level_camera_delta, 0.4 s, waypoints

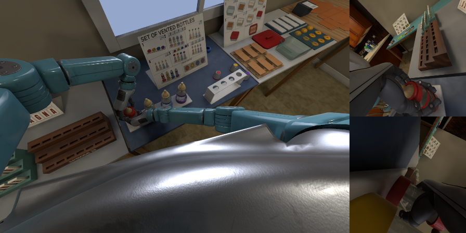R -250 583 290, -73 28 63, -65 0 -76, 14, tips 15 29 122, 21 63 123, 5 53 123. L -224 511 263, 0 100 0, 38 0 93, 51, tips 14 -12 124, 22 -78 126, 4 -77 126. Base. Camera 645, 0 91 42, 100 0 0

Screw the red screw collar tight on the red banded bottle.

R501500500500500500486t501522493i499489497m500496499 L500500499499470500512t501504500i500494500m500492500 B500500500
